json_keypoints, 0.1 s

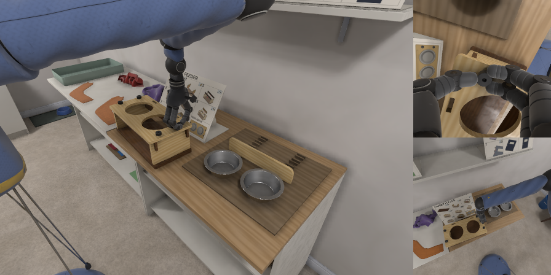R 710 -194 157, 0 0 -100, -100 -3 0, 12, tips 0 -18 158, 15 17 160, -15 17 160. Base. Camera 55 -794 685, 68 48 -56, 57 -82 0
{"arm": {"points": [710.0, -194.0, 276.9, 726.6, -193.3, 157.0, 694.2, -194.4, 156.9], "thumb": [0.0, -18.2, 158.3], "index": [15.2, 16.6, 159.6], "middle": [-15.2, 16.9, 160.4]}, "base": [0.0, 0.0, 0.000]}

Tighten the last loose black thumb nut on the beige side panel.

{"arm": {"points": [710.4, -195.4, 276.5, 719.9, -199.2, 156.5, 701.5, -191.5, 156.4], "thumb": [0.0, -13.8, 156.3], "index": [15.2, 13.3, 158.3], "middle": [-15.2, 11.1, 157.8]}}
